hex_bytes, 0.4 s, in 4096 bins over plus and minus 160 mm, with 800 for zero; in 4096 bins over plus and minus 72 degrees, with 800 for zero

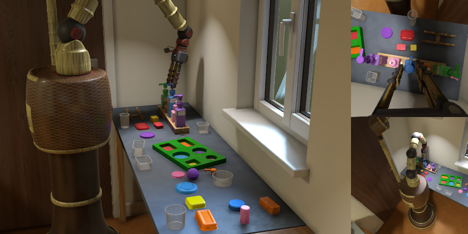R -18 633 2478, -25 96 -13, -44 1 90, 37. Camera 1633, 0 32 95, 100 0 0

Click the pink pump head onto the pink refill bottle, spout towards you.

81180279A800800800B77
